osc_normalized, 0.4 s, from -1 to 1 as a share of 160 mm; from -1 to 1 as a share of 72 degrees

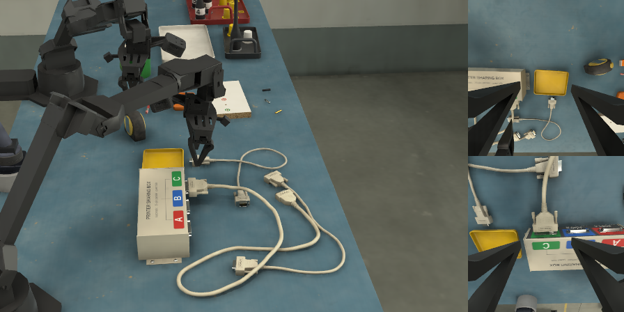R 426 -118 129, -15 1 -99, 1 -100 -1, 66. L 294 5 216, -6 2 -100, 3 100 2, 66. Camera 377 -1341 886, 9 84 -53, 99 -10 1

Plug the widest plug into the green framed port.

[0.017, -0.004, 0.060, -0.001, 0.002, 0.001, -0.98, 0.000, 0.000, 0.000, 0.000, 0.000, 0.000, -1.00]
